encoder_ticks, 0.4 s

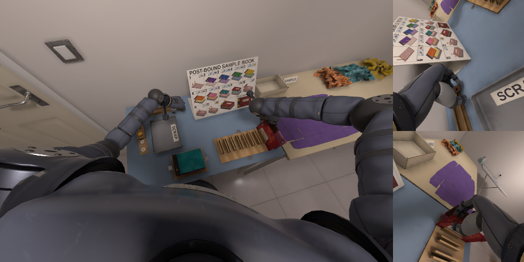R joints 81 26 -125 82 52 -83 134, 565 -271 109, -2 -15 -99, 48 -87 12, 17, tips 15 31 125, 23 63 126, 6 63 126, -10 40 66, -22 39 59. L joints 17 28 -22 85 47 -59 -50, 551 236 63, 16 18 -97, -53 84 7, 20, tips 15 -22 125, 15 -72 126, 6 -43 74, -10 -40 66, -22 -39 59. Torso joints 844. Base. Head 13 63. Camera 111 15 735, 44 11 -89, 23 -97 0
2972,2345,630,2983,2639,1105,3574,17,15,31,125,23,63,126,6,63,126,-10,40,66,-22,39,59,2246,2372,1795,3016,2580,1374,1483,20,15,-22,125,15,-72,126,6,-43,74,-10,-40,66,-22,-39,59,844,0,0,2048,2201,2765

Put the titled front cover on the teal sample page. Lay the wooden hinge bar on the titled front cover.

2972,2346,630,2984,2638,1105,3574,17,15,31,125,23,63,126,6,63,126,-10,40,65,-21,39,59,2430,2307,1792,2680,2733,1395,1251,21,15,-22,125,15,-71,126,6,-44,73,-10,-40,66,-21,-39,59,844,0,0,2048,2200,2765
